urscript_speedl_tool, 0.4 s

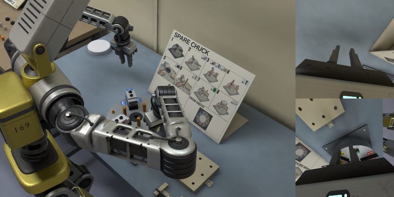R 30 913 816, -10 98 17, -87 0 -49, 26. L -104 934 1259, 8 99 11, 82 0 -58, 32. Base. Camera 1032, 0 68 74, 100 1 0

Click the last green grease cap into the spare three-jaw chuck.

speedl(in_tool([0.043, -0.034, 0.032, 0.02, 0.38, 0.00]), a=5) # right
rq_move(195) # right
speedl(in_tool([0.197, -0.192, 0.071, 0.10, 0.36, -0.43]), a=5) # left
rq_move(181) # left
set_base([0.000, 0.000, 0.000])
